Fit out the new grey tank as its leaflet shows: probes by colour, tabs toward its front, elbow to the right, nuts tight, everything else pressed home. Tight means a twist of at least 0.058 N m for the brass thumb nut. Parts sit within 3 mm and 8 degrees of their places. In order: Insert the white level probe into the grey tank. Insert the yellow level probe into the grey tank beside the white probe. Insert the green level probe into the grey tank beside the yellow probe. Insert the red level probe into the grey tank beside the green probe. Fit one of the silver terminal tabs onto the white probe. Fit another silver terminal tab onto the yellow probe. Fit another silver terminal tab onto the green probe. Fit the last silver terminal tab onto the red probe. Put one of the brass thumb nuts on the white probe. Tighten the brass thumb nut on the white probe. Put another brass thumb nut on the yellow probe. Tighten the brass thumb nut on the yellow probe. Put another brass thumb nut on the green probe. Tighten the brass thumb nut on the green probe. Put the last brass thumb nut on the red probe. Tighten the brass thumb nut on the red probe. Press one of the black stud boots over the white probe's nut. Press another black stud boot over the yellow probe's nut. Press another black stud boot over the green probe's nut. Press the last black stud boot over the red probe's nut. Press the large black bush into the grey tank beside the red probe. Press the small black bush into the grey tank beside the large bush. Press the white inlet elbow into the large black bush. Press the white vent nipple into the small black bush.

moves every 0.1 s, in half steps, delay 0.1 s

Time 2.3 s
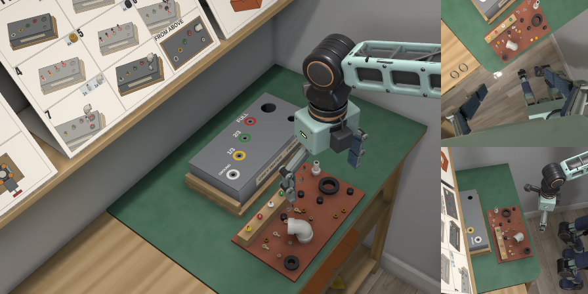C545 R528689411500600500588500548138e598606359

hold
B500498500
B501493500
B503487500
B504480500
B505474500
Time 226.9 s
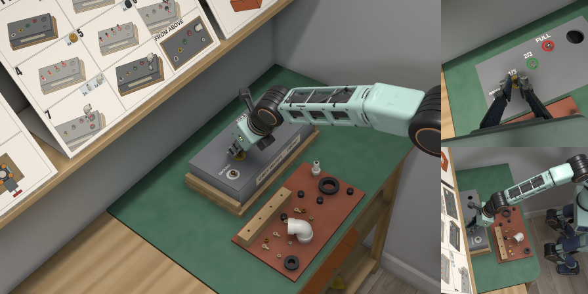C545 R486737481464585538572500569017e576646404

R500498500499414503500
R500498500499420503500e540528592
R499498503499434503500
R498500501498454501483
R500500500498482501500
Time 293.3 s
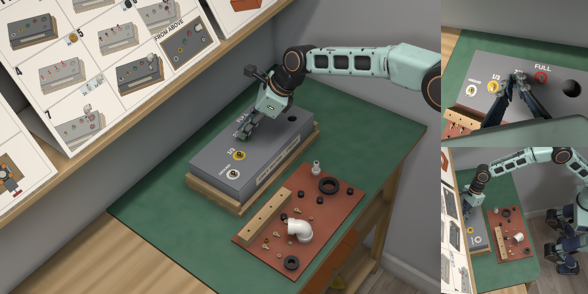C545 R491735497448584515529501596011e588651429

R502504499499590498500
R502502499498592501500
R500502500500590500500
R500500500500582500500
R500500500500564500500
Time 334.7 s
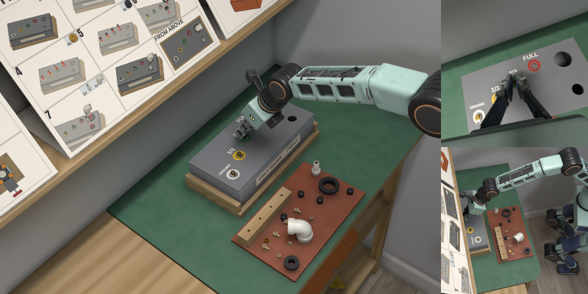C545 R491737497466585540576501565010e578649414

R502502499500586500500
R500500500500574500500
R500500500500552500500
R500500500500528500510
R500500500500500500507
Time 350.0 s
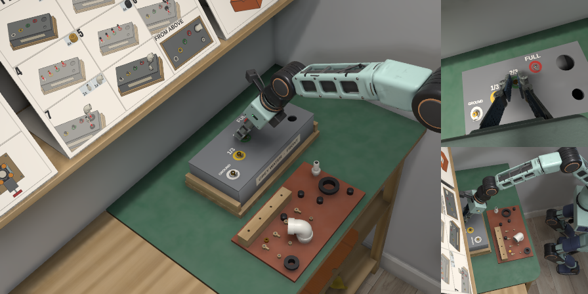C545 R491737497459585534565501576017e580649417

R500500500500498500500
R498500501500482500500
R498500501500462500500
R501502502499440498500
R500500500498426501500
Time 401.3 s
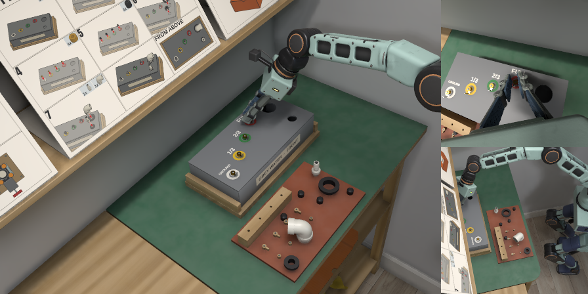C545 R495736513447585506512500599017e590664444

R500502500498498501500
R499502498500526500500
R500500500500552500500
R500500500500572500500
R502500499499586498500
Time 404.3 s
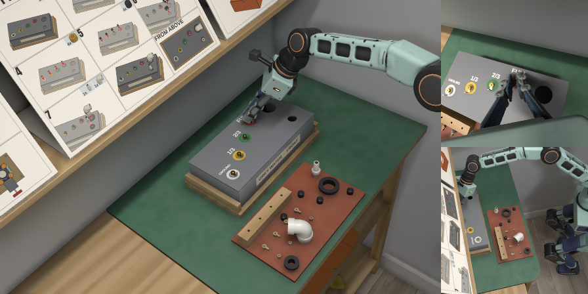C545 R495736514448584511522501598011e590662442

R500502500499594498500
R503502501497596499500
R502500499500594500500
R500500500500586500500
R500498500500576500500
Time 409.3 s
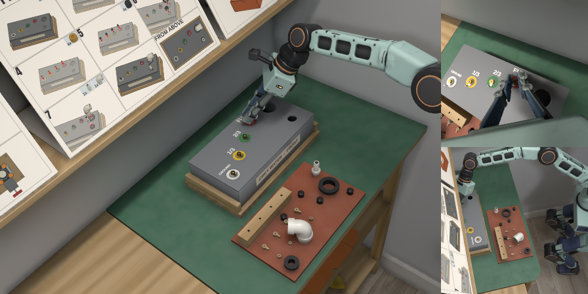C545 R495736513446584500502501600015e590668447

R500502500500552500500
R500502500499572498500
R502504499499584498500
R502504499499592498500
R502504499497596499500
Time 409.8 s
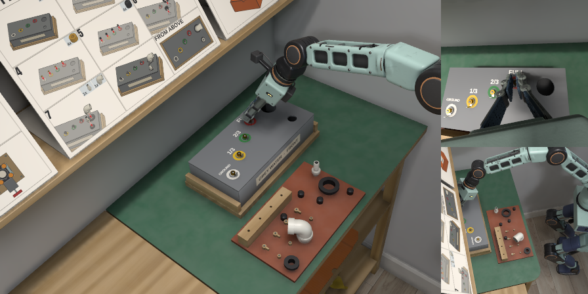C545 R495736514453585526550501587010e586656433

R502502499497594499500
R501502497500590500500
R501500497500582500500
R499500498500564500500
R499500498500542500510
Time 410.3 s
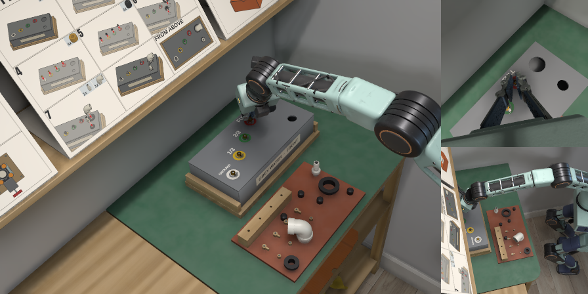C545 R495737514489585551598500521010e563663415

R499500498501512502507
R499500498501486502500
R501498502501458502500
R500500500498436501500
R502500499498420501500
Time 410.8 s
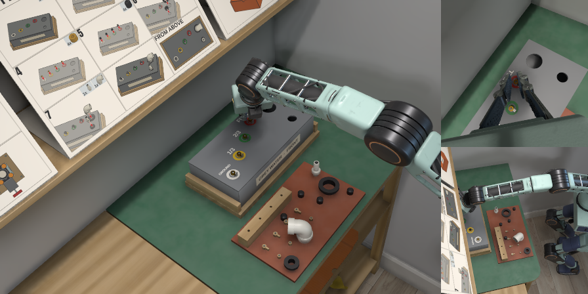C545 R495737513490585552598500518017e563664415

R500500500500408500500
R498500501501404502500
R497498499499406503500e581508592
R498496501499408503500
R498496501499414503500
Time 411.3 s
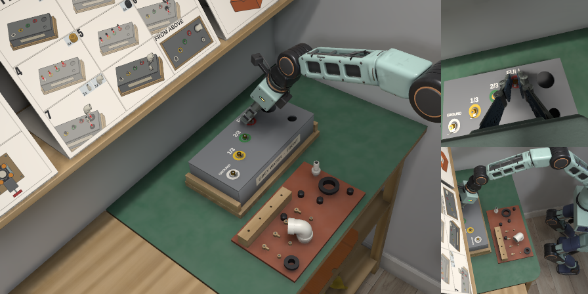C545 R495737513456585528554500584017e585656431

R501500502496428502500
R503500501498450501500
R503502501499478503483
R500500500499504503500
R498500501500532500500
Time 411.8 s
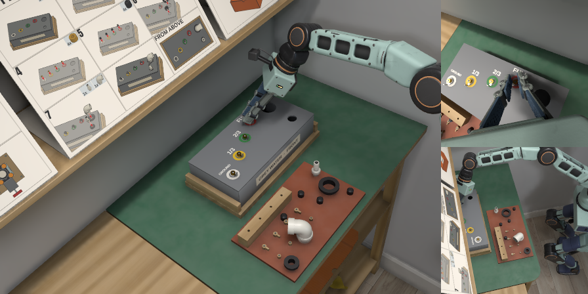C545 R496736514446584500502501600017e590668447

R498500501499556498500
R500502500499574498500
R500502500500586500500
R502502499500592500500
R500502500499594498500
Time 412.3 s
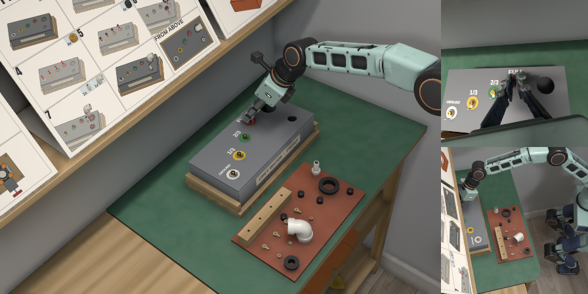C545 R495736514455585528553501585010e585656432

R500502500499594498500
R500500500500590500500
R500500500500578500500
R500500500500556500500
R499500498500534500510
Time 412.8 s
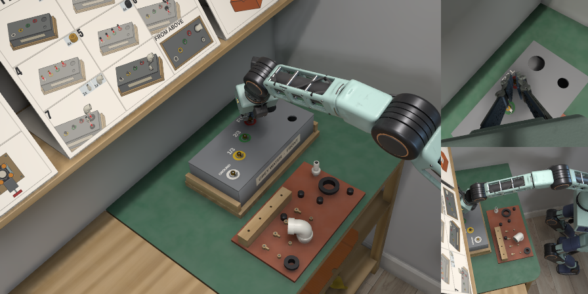C545 R495737514491585551598500517010e562664415

R499500498500506500507
R500500500501478502500
R501498502501452502500
R503500501500432500500
R500502500498416501500
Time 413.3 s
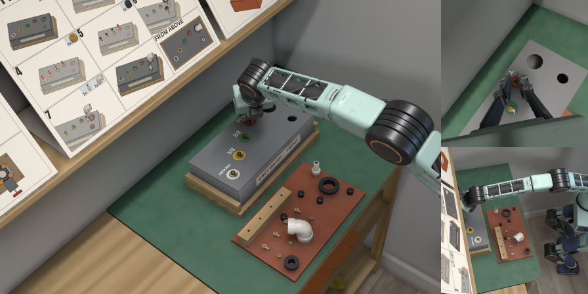C545 R495737514489585551598500520017e563663415

R499500498498408501500
R500498500498406501500
R499498498499404503500
R498498501499408503500
R499498503499416503500
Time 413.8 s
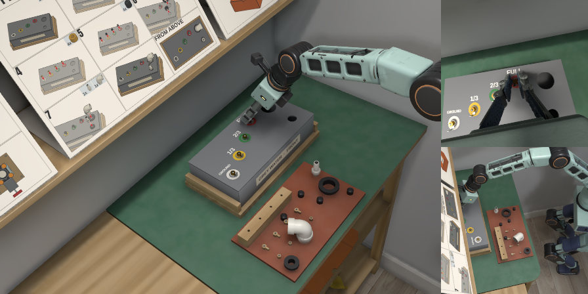C545 R495737513455585526550500586017e586656433

R500498500499434503500
R503500501499454503500
R500500500498474501500
hold
R499502498
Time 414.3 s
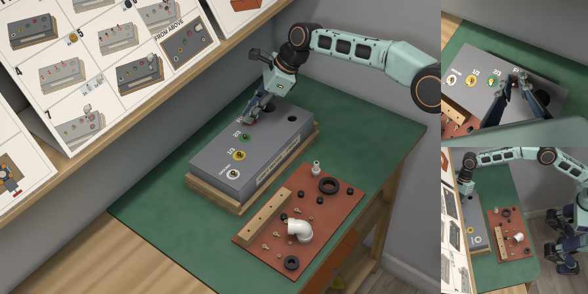C545 R496736514446584499499501600017e590669448

hold
hold
R500500500500502500483
R500500500500512500500
R500500500500526500500
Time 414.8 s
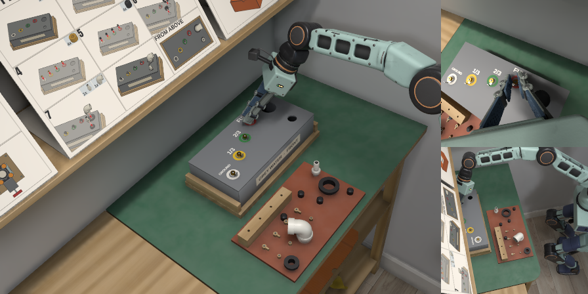C545 R496736514446584499499501600016e590670448

R500500500500548500500
R500500500500566500500
R500502500499582498500
R500502500499592498500
R500502500499592498500
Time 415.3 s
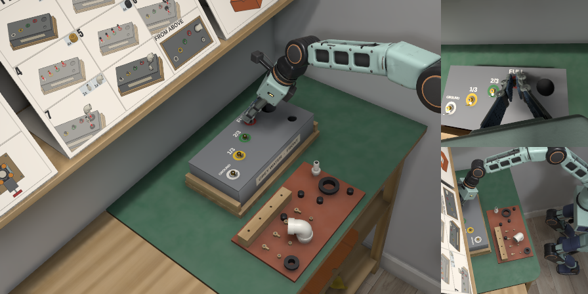C545 R495736514453585525548501588010e587656434

R500502500499592498500
R500500500500592500500
R500500500500584500500
R500500500500566500500
R500498500502542499510
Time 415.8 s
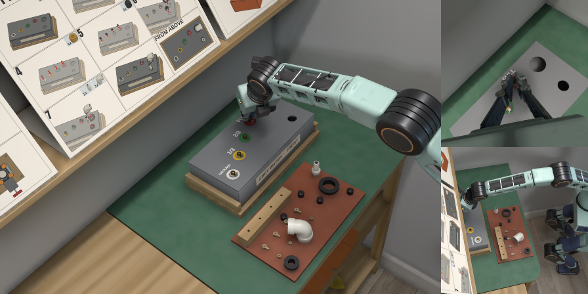C545 R495737514488585551598501522010e564662416

R499498498502516499507
R499500498501490502500
R501502502499462503500e528458495
R501500502498440501500
R502500499500422500500
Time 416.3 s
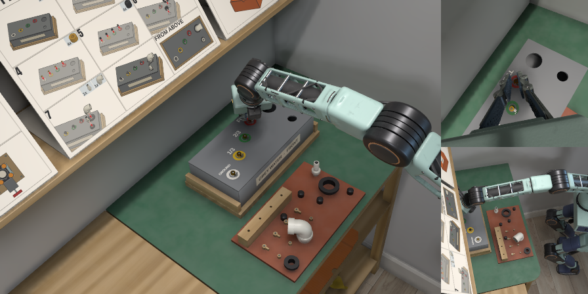C545 R495737513491585552599500516017e562664414

R500502500500412500500
R500500500498406501500
R497498499498404501500
R497496499499406503500
R498496501499412503500
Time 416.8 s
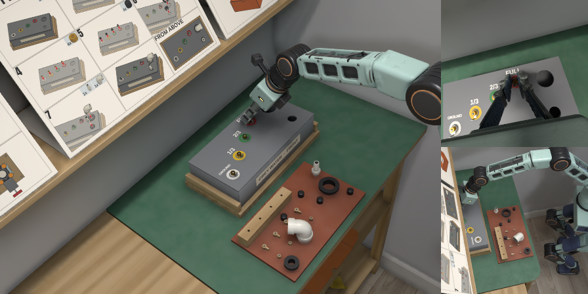C545 R495737513457585529557500582017e583655430

R501498502499426503500
R501500502499446503500
R502502499499470503483
R499502498498500501500
R500500500498526501500
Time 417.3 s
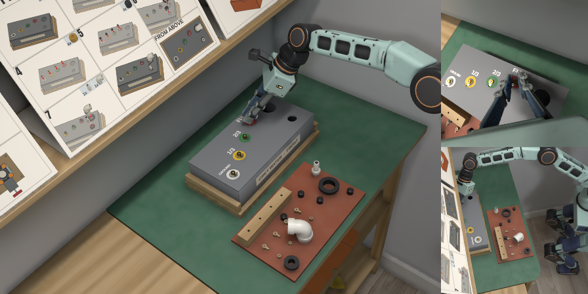C545 R495736514446584500501500600016e590668447

R500500500500552500500
R500500500499572498500
R500502500499584498500
R500502500499592498500
R503502501499594498500
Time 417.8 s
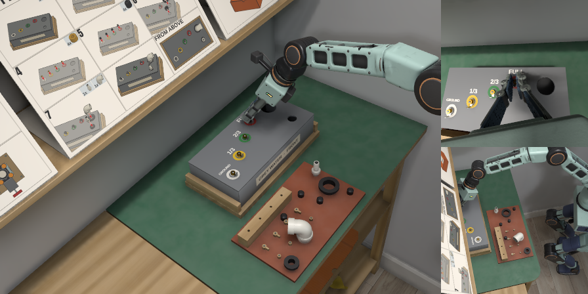C545 R495736514454585526551501586010e586656433

R503502501500594500500
R500500500500588500500
R500500500500582500500
R500498500500562500500
R500498500502538499510
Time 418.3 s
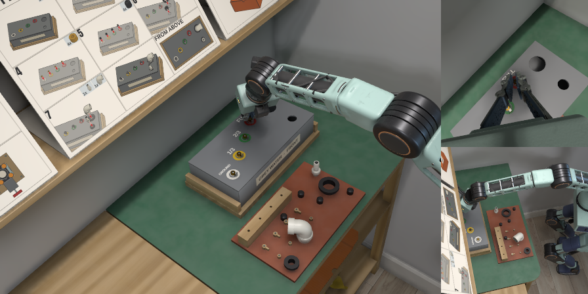C545 R495737514489585551598501520010e563663415

R500498500500510500507
R500500500500484500500
R501502502500458500500
R500500500500436500500
R502500499499420503500
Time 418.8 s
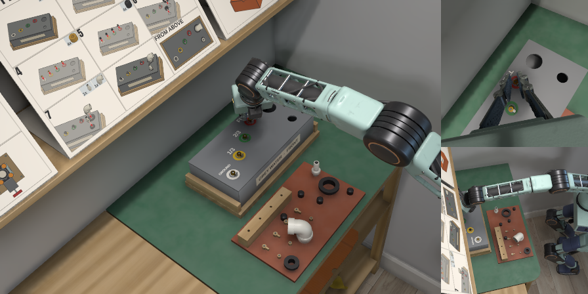C545 R495737514491585552598500518017e562664415

R499500498499410503500
R499500498498404501500
R497498499498402501500
R499496503499406503500
R500498500499416503500
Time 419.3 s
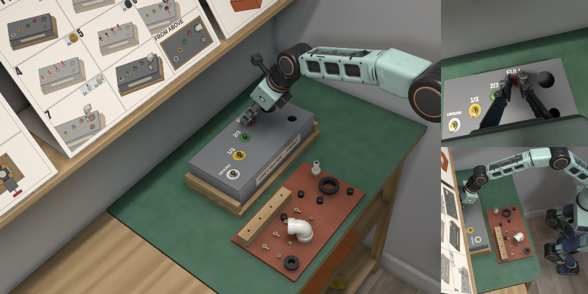C545 R495737513456585527553500585017e585656432

R500498500499430503500
R501500502499450503500
R501502502499478503483
R500502500498504501500
R500500500500530500500
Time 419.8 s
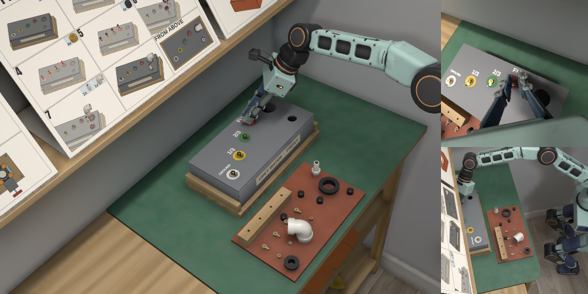C545 R496736514446584500502501600017e591668447

R500500500500556500500
R500500500499576498500
R500502500499588498500
R503502501499592498500
R503502501499594498500
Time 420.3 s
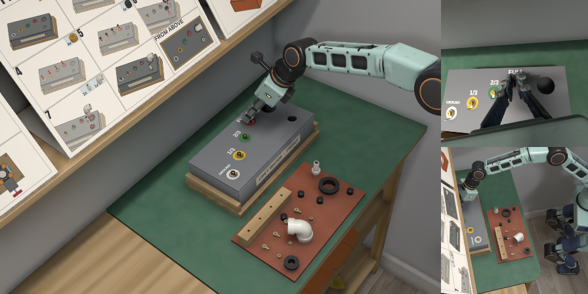C545 R495737514455585528553501585010e585656432

R503500501499594498500
R502500499500590500500
R502498499500578500500
R500498500502556499500
R500498500502534499510
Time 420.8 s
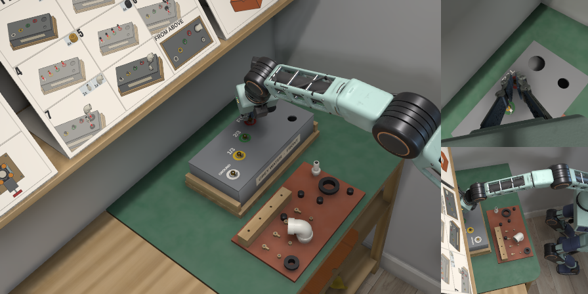C545 R495737514490585551598501518010e563664415

R500498500500506500507
R500498500500480500500
R502500499500452500500
R499502498498432501500
R500502500498418501500
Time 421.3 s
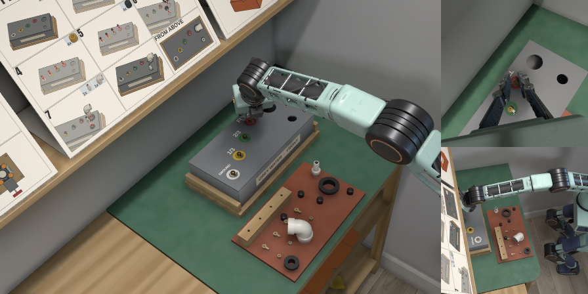C545 R495737514489585551598500521020e563663415

R500502500498408501500
R499498498499404503500
R497496499499404503500e581512592
R498496501499410503500
R498500501499414503500
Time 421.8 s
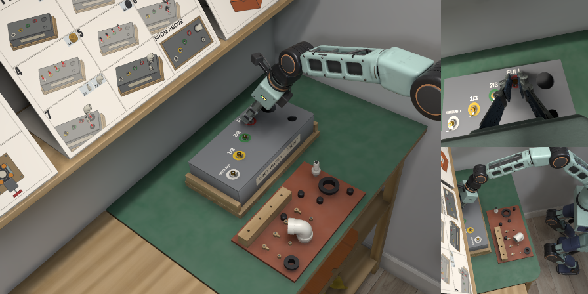C545 R495737514455585527551500586017e585656433

R501500502499432503500
R502500499499456503500
R499500498498476501500
R500502500498490501500
R500502500
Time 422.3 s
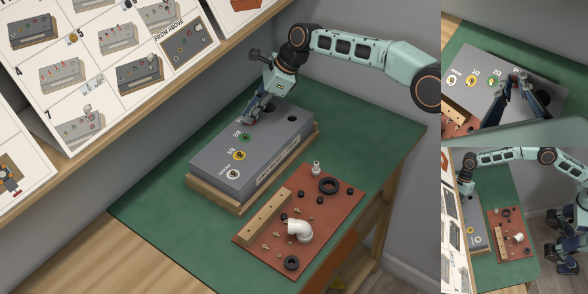C545 R496736514446584499500501600017e590669448

hold
hold
hold
R500500500500502500483
R500500500500512500500
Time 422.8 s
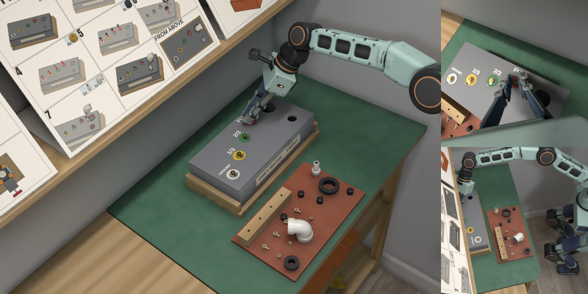C545 R496736514446584498499501600017e590669448

R500500500500526500500
R500500500500546500500
R500500500499566498500
R500502500499582498500
R500502500499592498500
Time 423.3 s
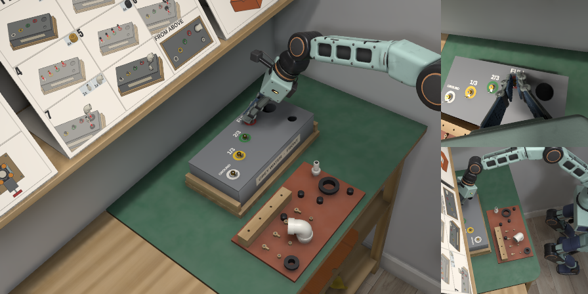C545 R495736514449584516532501595010e589659439

R501502502499594498500
R501502502499594498500
R501500502500592500500
R500500500502582499500
R500498500502564499500
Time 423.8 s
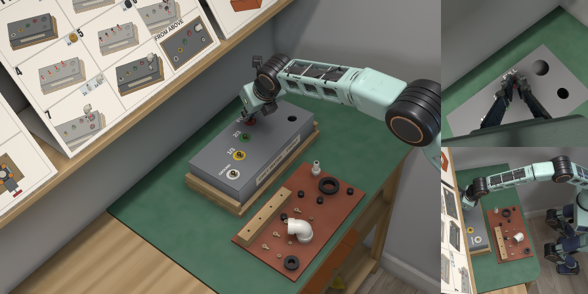C545 R495737514480585548593501537010e568659417

R500498500500544500510
R500498500500518500507
R500502500500490500500
R500502500501462502500
R503500501501440502500
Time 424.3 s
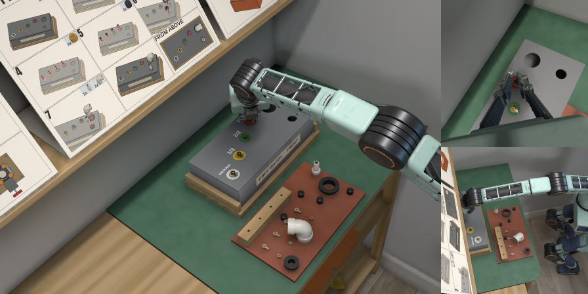C545 R495737513497585552600500507017e559667415

R502500499498422501500
R499502498498410501500
R497500499498406501500
R497498499498404501500
R498496501499406503500
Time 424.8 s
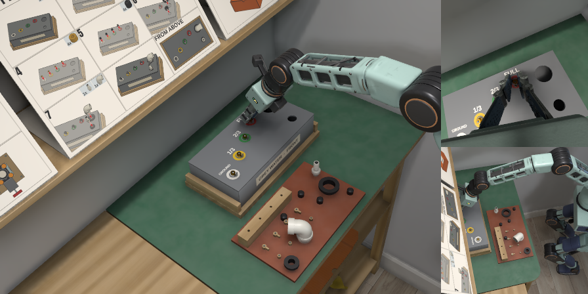C545 R495737513463585536570500571017e580655426

R500496500499414503500
R500498500499426503500
R500500500499444503500
R501502502499470503483
R499500498498498501500
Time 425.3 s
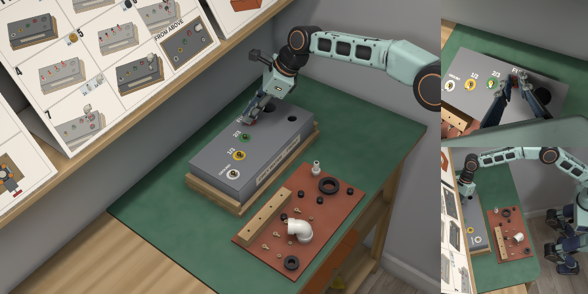C545 R496736514447585503505500600017e591667446

R499500498498526501500
R498500501500552500500
R500500500500572500500
R500502500499584498500
R501502502497590499500
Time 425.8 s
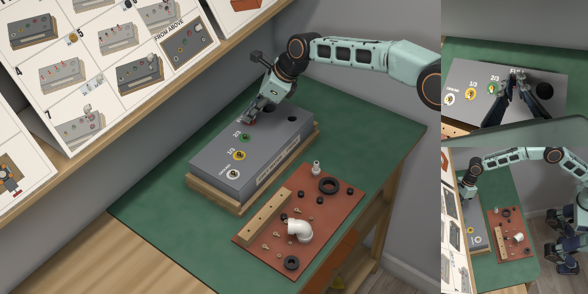C545 R495736514450584519536501593010e589658438

R501502502497594499500
R501502502499596498500
R500500500502588499500
R500500500502580499500
R500500500502560499500
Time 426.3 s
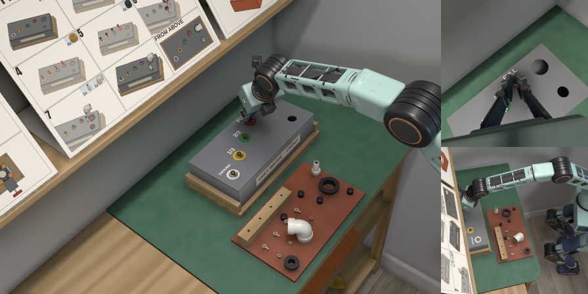C545 R495737514482585549594501534010e567659417

R500500500500538500510
R500500500500510500507
R500500500501486502500
R500500500501458502500
R500500500500436500500
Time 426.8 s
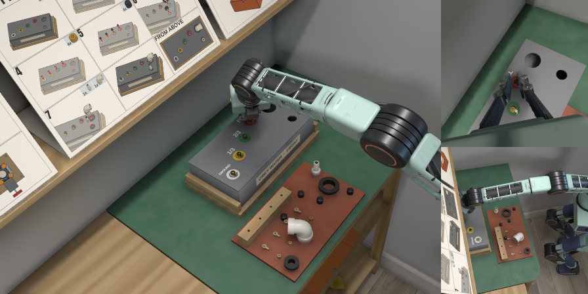C545 R495737514495585552600500508017e560667415

R502500499498420501500
R500500500498408501500
R500498500500404500500e591482579
R497498499499406503500
R497498499499408503500
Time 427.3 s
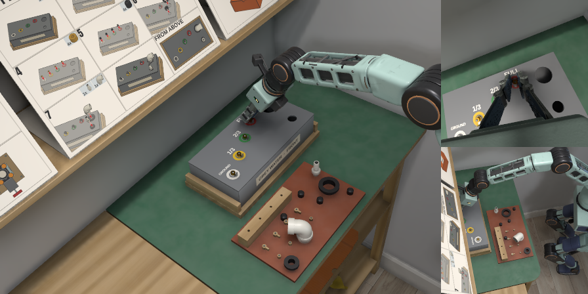C545 R495737514461585535568500574017e580655427

R502496504499414503500
R500498500499428503500
R501500502499450503500
R500502500498478501483
R500502500498506501500
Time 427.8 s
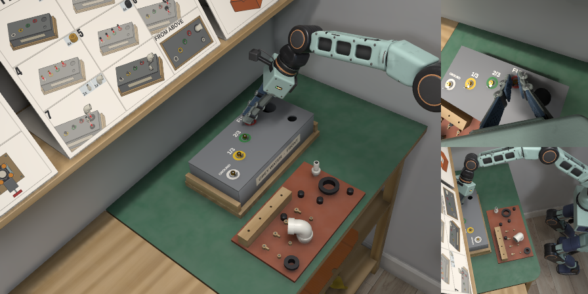C545 R496736514446584502504500600017e591667447

R500500500500532500500
R500500500500556500500
R500500500499568498500
R503500501499572498500
R503500501500566500500
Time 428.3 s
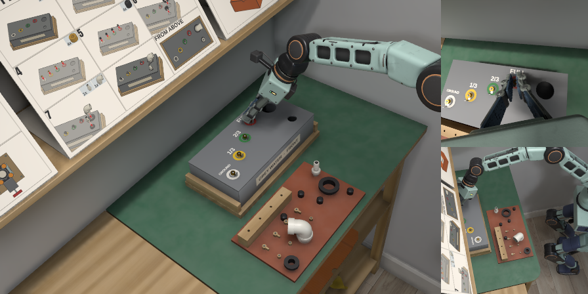C545 R495736514450585519537501593010e589658438

R502500499500550500500
R500500500499530498510
R500500500497512499507
hold
hold
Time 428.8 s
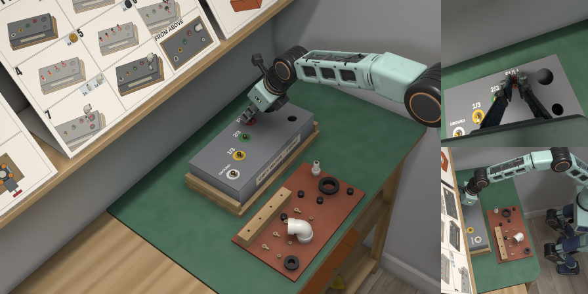C545 R495737514462585536570501571017e580655426

R501500497500502500500
R506498493500510500500
R509496490500514500500
R508496488500516500500
R508500492500502500500
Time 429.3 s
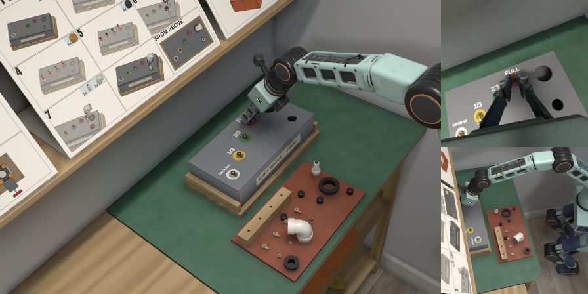C545 R496736512464585538574501567017e579653424

R507502497500470500500
R509502507500442500500
R507500512500424500500
R503498512500420500500
R501498513499422503500
